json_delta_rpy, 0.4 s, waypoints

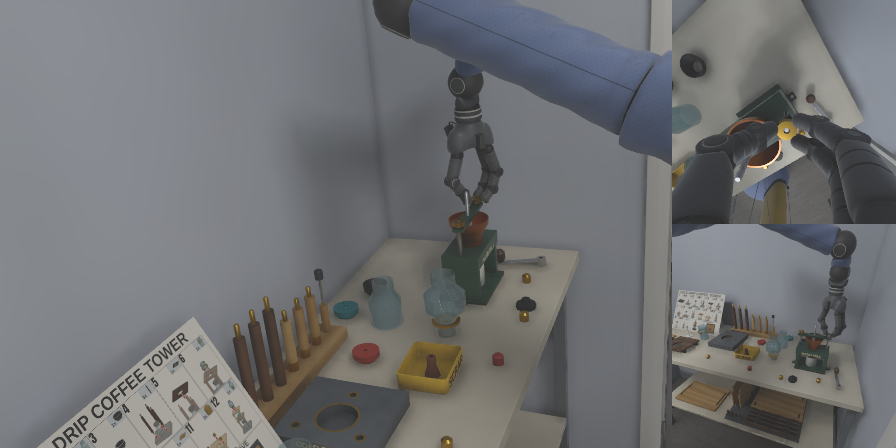R 373 -969 988, -1 0 -100, -87 -49 1, 17, tips 0 -19 176, 15 19 178, -15 20 177. Base. Camera 506 687 1620, 11 -92 -37, -99 -6 -13

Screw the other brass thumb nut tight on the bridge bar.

{"arm": {"position": {"x": -0.5, "y": -1.2, "z": -0.6}, "rotation": {"roll": -0.8, "pitch": -0.2, "yaw": -48.6}, "grip": 0.01, "thumb": {"thumb_x": 0.0, "thumb_y": 9.0, "thumb_z": -3.0}, "index": {"index_x": 0.0, "index_y": -6.7, "index_z": -2.3}, "middle": {"middle_x": 0.0, "middle_y": -6.9, "middle_z": -1.7}}}
